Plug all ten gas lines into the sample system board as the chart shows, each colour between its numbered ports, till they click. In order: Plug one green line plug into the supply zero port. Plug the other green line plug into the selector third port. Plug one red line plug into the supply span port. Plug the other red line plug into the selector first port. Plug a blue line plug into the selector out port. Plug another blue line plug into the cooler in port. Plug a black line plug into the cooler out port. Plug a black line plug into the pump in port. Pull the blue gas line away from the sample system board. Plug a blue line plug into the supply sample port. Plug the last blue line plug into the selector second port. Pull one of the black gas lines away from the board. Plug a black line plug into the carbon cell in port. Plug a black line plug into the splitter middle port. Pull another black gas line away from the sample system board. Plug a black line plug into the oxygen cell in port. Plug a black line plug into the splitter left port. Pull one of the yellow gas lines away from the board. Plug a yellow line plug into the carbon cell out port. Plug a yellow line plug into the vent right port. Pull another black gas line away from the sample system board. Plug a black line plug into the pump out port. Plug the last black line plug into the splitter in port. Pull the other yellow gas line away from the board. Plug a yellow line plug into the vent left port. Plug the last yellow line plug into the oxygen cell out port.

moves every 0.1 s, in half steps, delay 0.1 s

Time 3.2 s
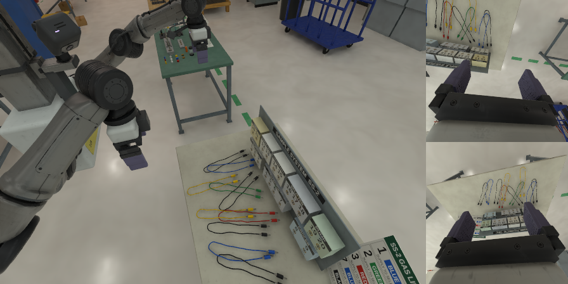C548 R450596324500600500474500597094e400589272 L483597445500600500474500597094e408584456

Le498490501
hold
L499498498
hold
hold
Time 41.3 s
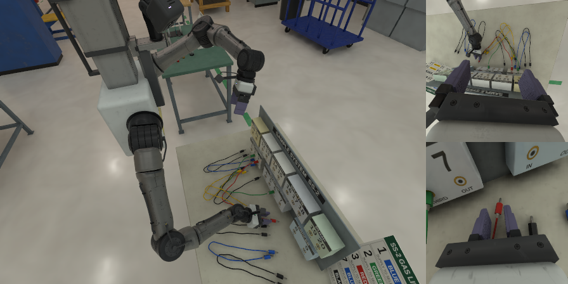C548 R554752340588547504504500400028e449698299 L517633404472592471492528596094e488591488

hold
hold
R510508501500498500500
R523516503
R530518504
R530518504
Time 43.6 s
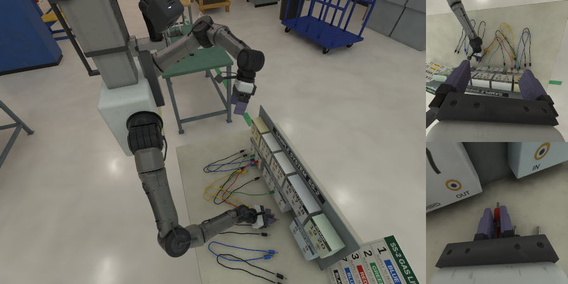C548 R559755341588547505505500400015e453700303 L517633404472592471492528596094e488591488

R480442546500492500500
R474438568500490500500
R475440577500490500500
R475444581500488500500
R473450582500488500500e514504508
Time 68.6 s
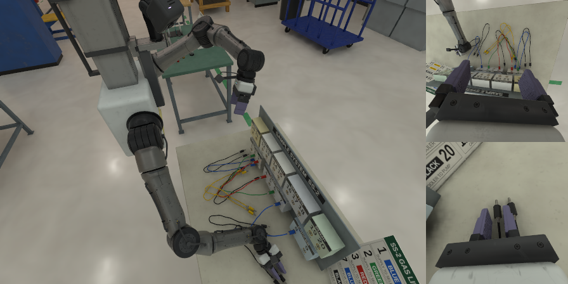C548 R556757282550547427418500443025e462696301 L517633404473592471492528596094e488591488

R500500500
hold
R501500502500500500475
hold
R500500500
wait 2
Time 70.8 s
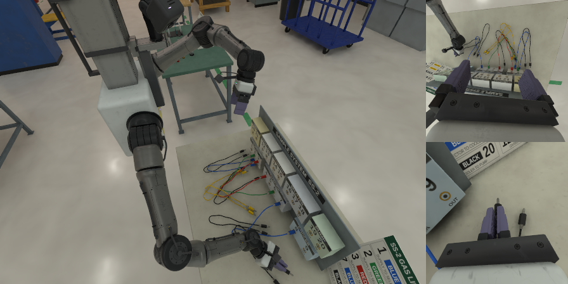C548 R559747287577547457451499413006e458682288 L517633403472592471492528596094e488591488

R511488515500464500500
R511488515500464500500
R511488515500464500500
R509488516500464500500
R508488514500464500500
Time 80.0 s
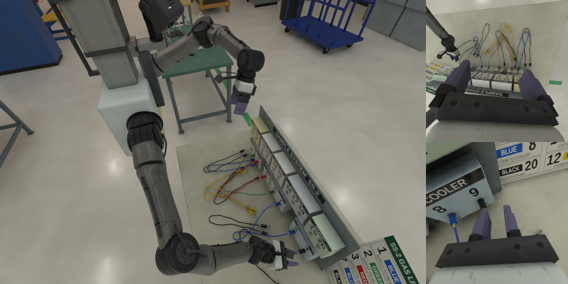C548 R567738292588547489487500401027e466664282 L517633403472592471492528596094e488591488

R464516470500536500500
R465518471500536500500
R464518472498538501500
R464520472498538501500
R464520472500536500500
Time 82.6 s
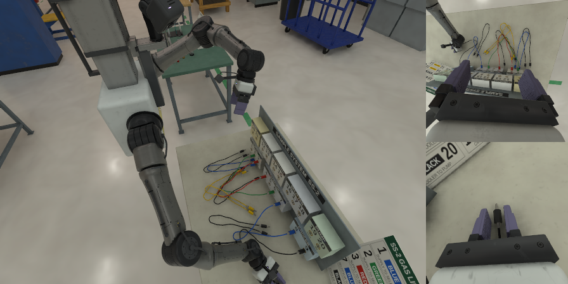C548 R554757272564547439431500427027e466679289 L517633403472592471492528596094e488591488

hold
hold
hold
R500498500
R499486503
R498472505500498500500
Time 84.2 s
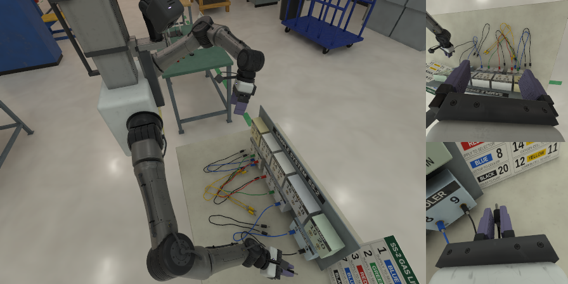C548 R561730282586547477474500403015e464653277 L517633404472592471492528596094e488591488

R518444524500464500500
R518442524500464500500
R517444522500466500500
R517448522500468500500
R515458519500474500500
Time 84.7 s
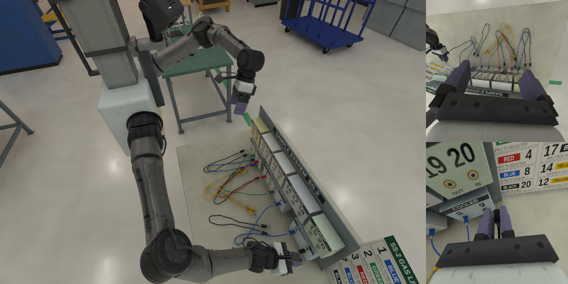C548 R566715288588547505506500400015e465640276 L517633403472592471492528596094e488591488

R513468515500480500500
R515472514502482499500
R515476514500486500500
R520488511500492500500
R524500509
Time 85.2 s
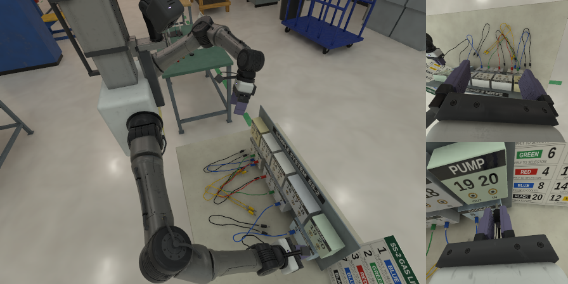C548 R570706292586547522524500403015e465636275 L517633403472592471492528596094e488591488

R517502506
hold
hold
hold
hold
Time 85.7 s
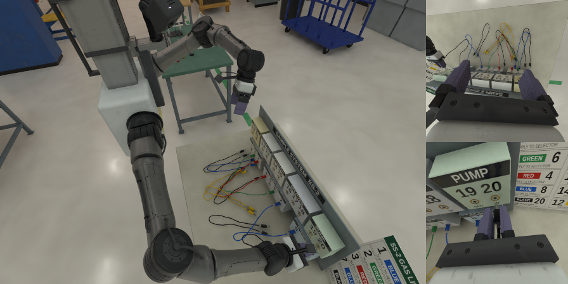C548 R574706293586547523526500403015e466640276 L517633403472592471492528596094e488591488

R512502505
R526502508
R530500513
R526498508
R521498504
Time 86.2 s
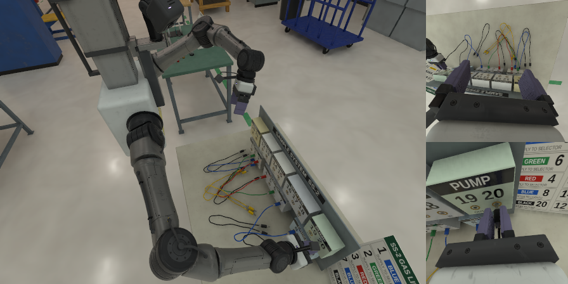C548 R578706295586546522525500403015e468643277 L517633404472592471492528596094e488591488

R524496505
R527494508
R527492508
R530490508
R530490508
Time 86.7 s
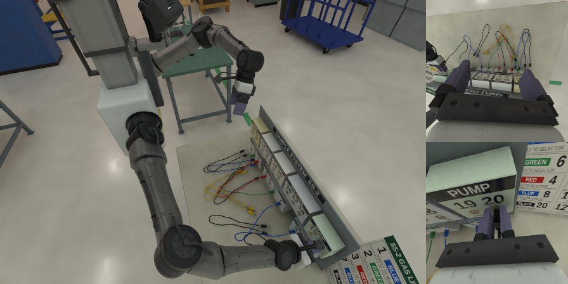C548 R580706296585548522526500403015e472642278 L516634403472591471492528596094e488591488

R519494505
R511496503
R505498502
hold
hold
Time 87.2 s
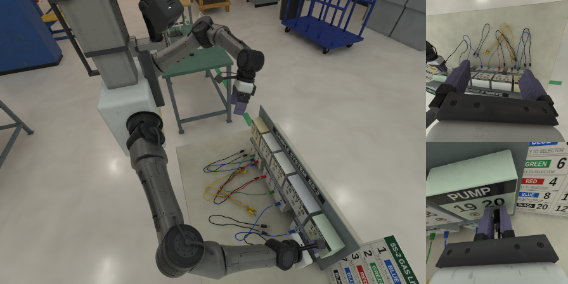C548 R581706296585548522526500403015e472643279 L516633404472592471492528596094e488591488

hold
R504498502502500499510
R500500500502500499507
hold
hold
hold
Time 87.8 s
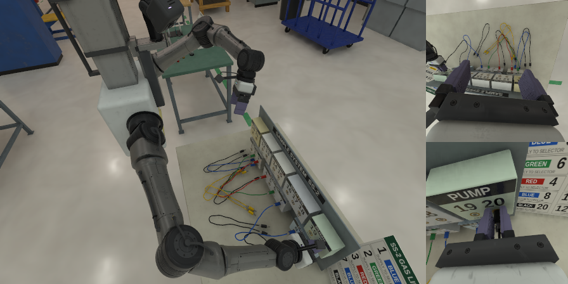C548 R581706296585547523525500403014e472643279 L517633404472592471492528596094e488591488

hold
hold
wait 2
Re507492501
hold
hold
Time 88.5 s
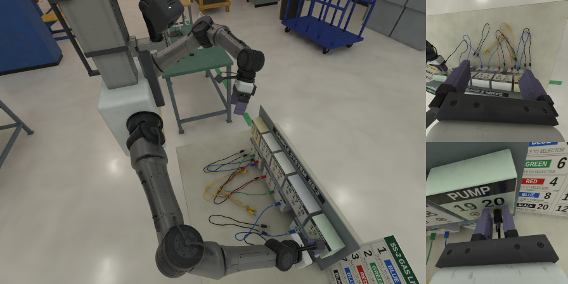C548 R581707296585547523526500403021e472643279 L517633403472592471492528596094e488591488

Re504492500
R497500499
R492482498
R482476496
R479478503
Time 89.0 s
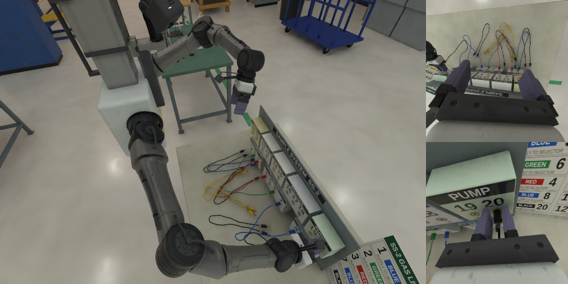C548 R581705296585547523526500403021e472640278 L517633404473592471492528596094e488591488

R479488512500498500500
R480494518
R480494518500498500492
R477500525
R477506532499500498500e491494496 Le497500499
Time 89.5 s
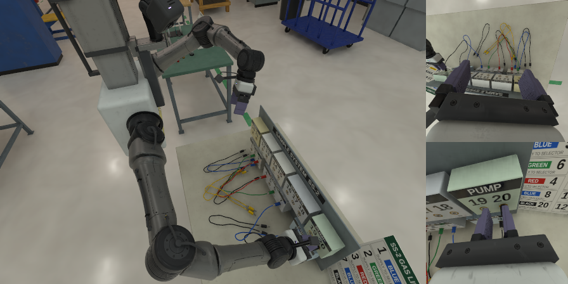C548 R575701298585547524527501404021e467637276 L517633403472592471492528596094e488591488

R474512535
R475516537497502499500
R471530542497500502500
R464522546498498501500
R455524562500496500500
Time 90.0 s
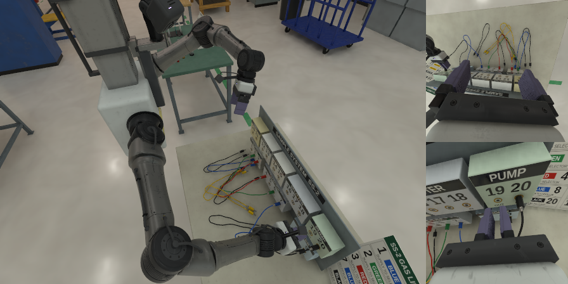C548 R569704307585547525528500404013e465636276 L517633404472592471492528596094e488591488

R442530584500494500500
R434536595500494500500
R435534592500494500500
R436532589500494500500
R435532592500494500500
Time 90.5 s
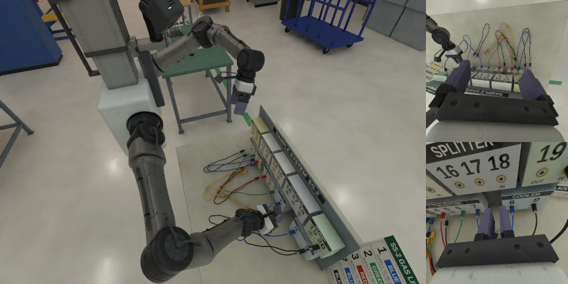C548 R555712328584547529532500405013e466638276 L517633404472592471492528596094e488591488

R436534594501494502500
R437534591501494502500
R435534592500494500500
R435534592500494500500
R435534592500494500500
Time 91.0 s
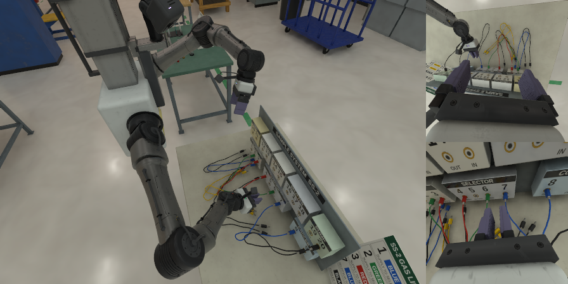C548 R538720353582547533537500407013e472648280 L517633403472592471492528596094e488591488

R434534590500494500500
R435534592500494500500
R435532592500494500500
R435532592500494500500
R434534590500496500500
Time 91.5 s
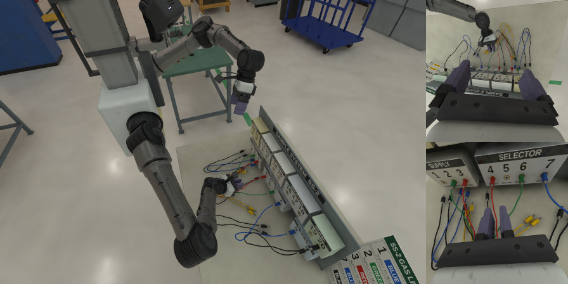C548 R521729377580547537542500409013e479667289 L517633403472592471492528596094e488591488

R435534592500496500500
R435534592500494500500
R437534591500494500500
R434532590501494502500
R432534591501494502500e492574583
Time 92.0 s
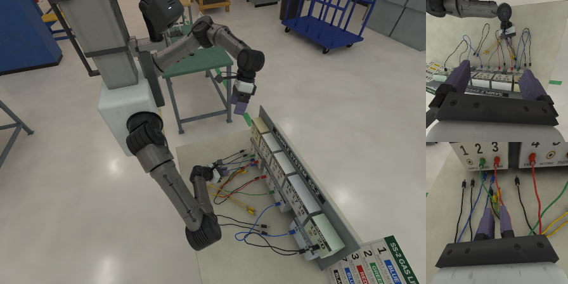C548 R504738402578547540546499411013e482690307 L517633403472592471492528596094e488591488

R438534588500494500500e488566585
R447538581
R462540563500496500500
R484542537
R502534515
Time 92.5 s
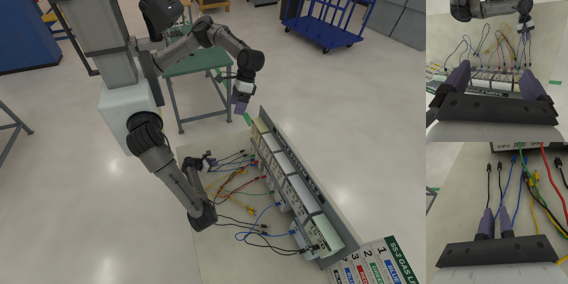C548 R490748424577547544550500413013e478707328 L516633404472592471492528596094e488590488

R505518504
hold
hold
hold
Re515494505
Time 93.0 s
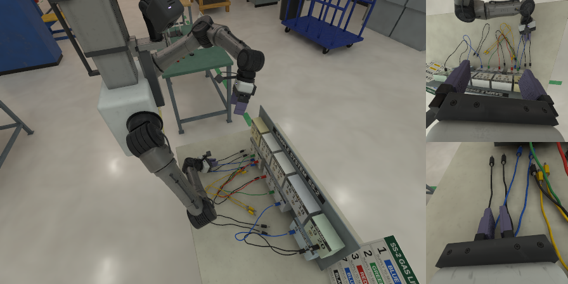C548 R490752426576547544550500414013e477708330 L517633403472592471492528596094e488590488

Re540484518
Re560474533
Re567470540
Re565468546
Re561466551
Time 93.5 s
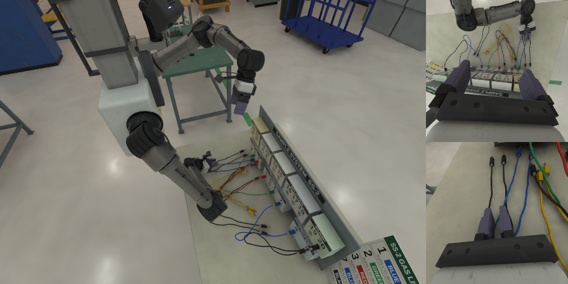C548 R490752426576547544550500414013e488704336 L517633404473592471492528596094e488590488

Re559464556
Re555464561
Re551464565
Re546462568
Re541462571
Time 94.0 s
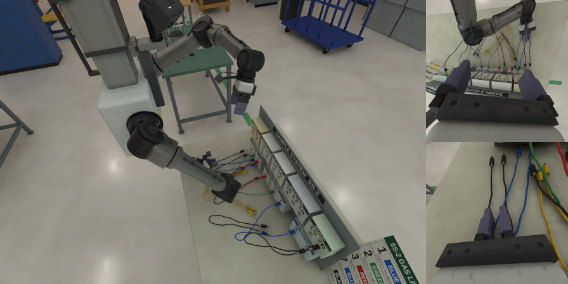C548 R490752426576547545550500414013e503694350 L517633403472592471492528596094e488590488

Re526472554
R500500500
hold
hold
hold
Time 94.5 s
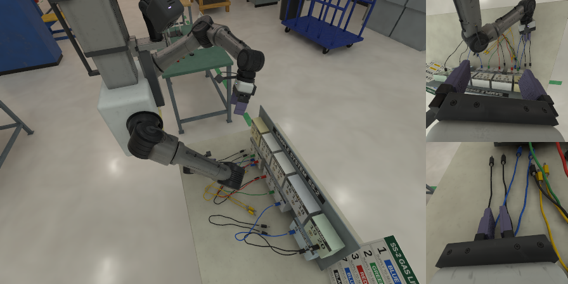C548 R490752426576547544550500414013e509689361 L516633403472592471492528596094e488590488

R506506503
R510514506e493510488
R514520508e485518478
R513522506e483520475
R510514506e485516478
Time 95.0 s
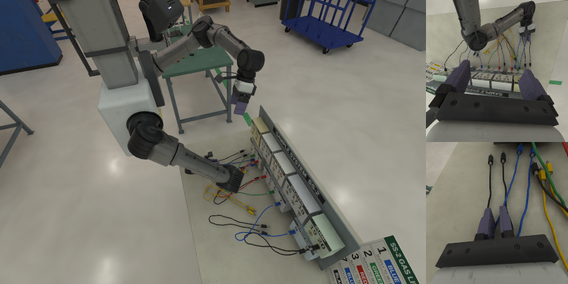C548 R492755427576547544550500414013e508691358 L517633403472592471492528596094e488591488

R504508502e487512482
hold
hold
hold
R502500499500500500497
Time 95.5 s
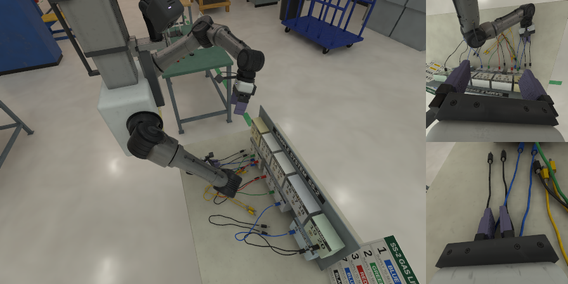C548 R493757428576547544550500414013e505693355 L517633403472592471492528596094e488590488

hold
hold
R500500500500500500497
hold
R500500500500500500497
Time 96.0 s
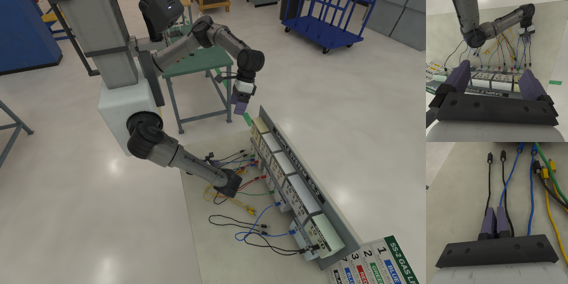C548 R493757428576547544550500414005e505693355 L517633403472592471492528596094e488590488

hold
hold
R493494499e493506492
R479486500e485516481
R454484508500500500508e465536479
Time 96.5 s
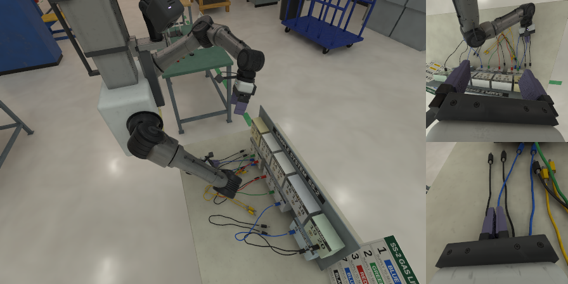C548 R493756428576547544550500414003e505693354 L517633404473592471492528596094e488590488

R427486521e436560484
R408490536e422568505
R399496548e418568526
R404498562e417564545
R413500573
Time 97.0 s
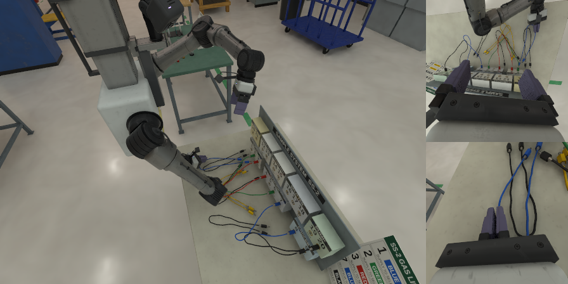C548 R472754436576547544550500414004e489708354 L517633403472592471492528596094e488590488

R422502581
R425502586
R428502587
R428502584e436514585
R439502571e445506573
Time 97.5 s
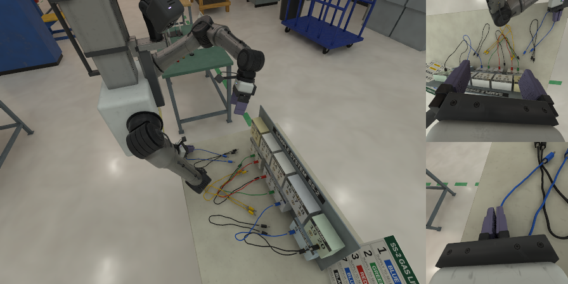C548 R452754459577547544550500413004e470718375 L517633403472592471492528596094e488591488

R458502551e460502551
R476502527501500502510
R492500509
hold
hold
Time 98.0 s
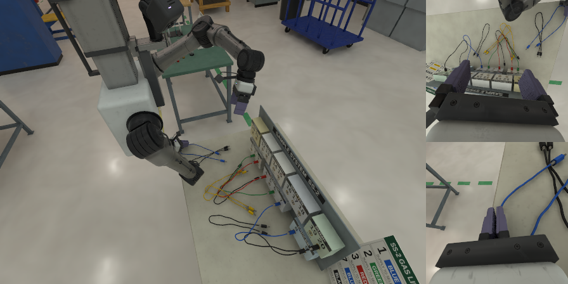C548 R444754468576547544550500413004e461719387 L517633403472592471492528596094e488590488

hold
hold
hold
hold
hold
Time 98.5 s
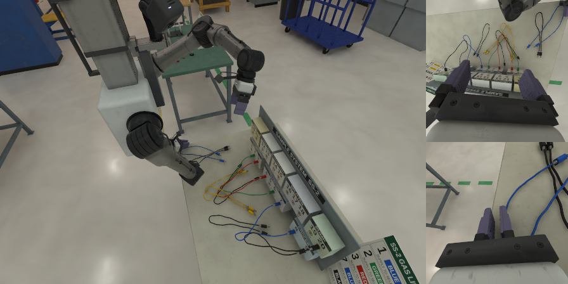C548 R444754468576547544550500413014e461719387 L517633403472592471492528596094e488590488

hold
hold
hold
hold
hold
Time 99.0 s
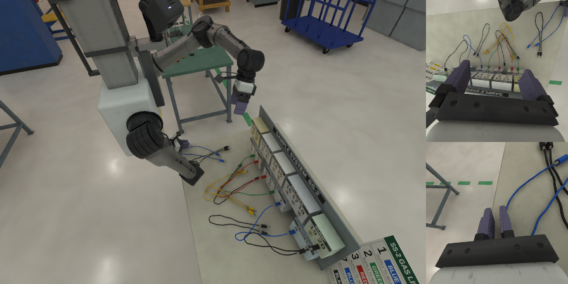C548 R444754468576547544550500413014e461719387 L517633403472592471492528596094e488590488

R500486500500500500514
R502470499
R517460490500510500500e497506483
R537462479499520498500e479514463
R555478467499530498500e467518450
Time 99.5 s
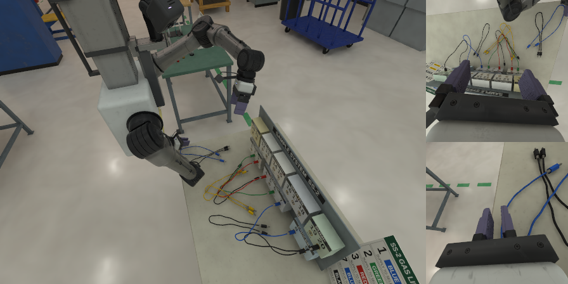C548 R446748467578547541546500411022e461719385 L517633404473592471492528596094e488591488

R567492460500534500500e463518447
R572500457500536500500e461518451
R571502455499538498500e458514459
R569504456501538497500e455510466
R569502456502538499500e453508474
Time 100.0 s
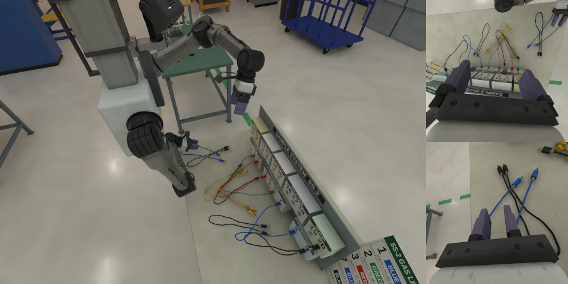C548 R464746456587547514516500401028e452724373 L517633403472592471492528596094e488591488

R569504456500536500500e452508481
R569502456500536500500e453506490
R568502457499538498500e454504501
R568502457499538498500e459502509
R566508458500534500500e479500512
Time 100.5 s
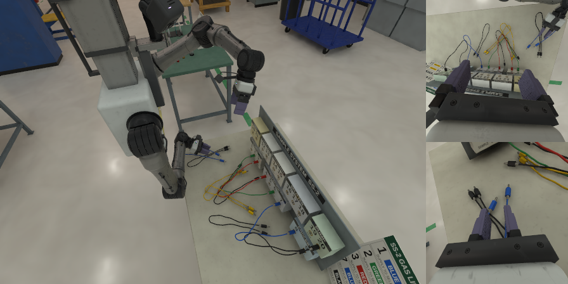C548 R482747444587547484482500402028e440725369 L517633403472592471492528596094e488591488

R562514463500530500500e487498514
R545524474500518500500e485498513
R524528489e487500505
R507518496e497500502
R502506499
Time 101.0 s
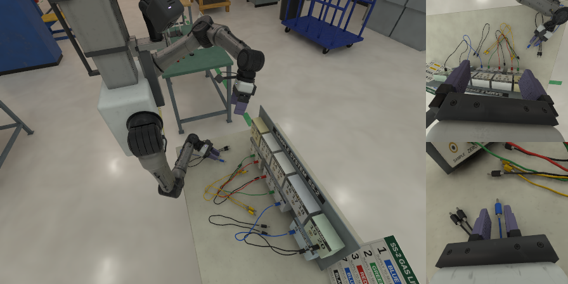C548 R493752436583547469465500406028e435725372 L516633403472592471492528596094e488590488

hold
hold
R510508497500502500500
R521514493
R529518490
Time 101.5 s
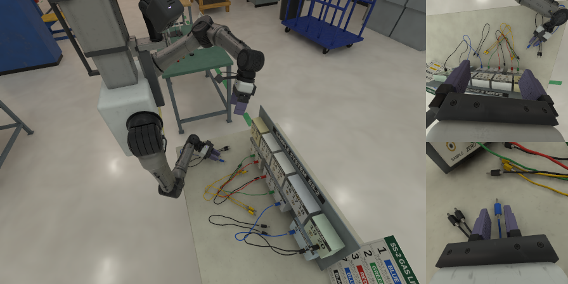C548 R495753436582547469465500407028e435725372 L516633403472592471492528596094e488590488

R527518491
R517516493
R505510497
R500504500
hold
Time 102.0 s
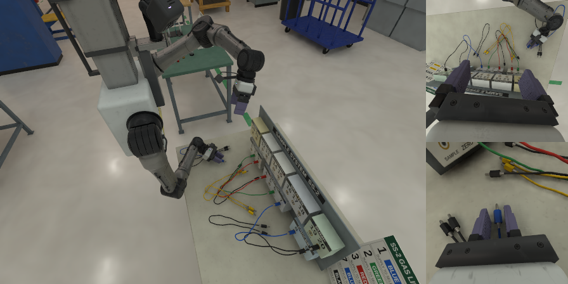C548 R499757434582547469465500406028e438725371 L517633403472592471492528596094e488590488

R500500500500500500472
hold
hold
hold
hold
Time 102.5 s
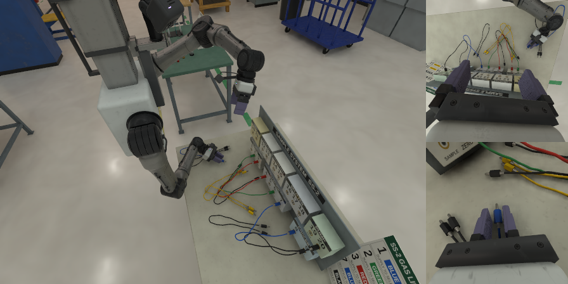C548 R499757434582547469465500406019e438725371 L517633403472592471492528596094e488590488

hold
R500498500
R501486502
R504474502500498500500
R524466505500486500500
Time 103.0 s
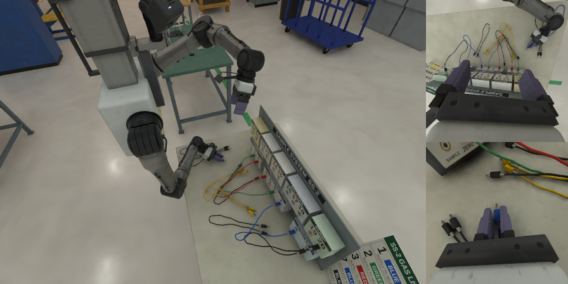C548 R499755434582547469465500406015e438725371 L517633403472592471492528596094e488590488

R543464508501472497500
R557468507501466497500
R560474508500464500500
R562476508500464500500
R561476507500466500500
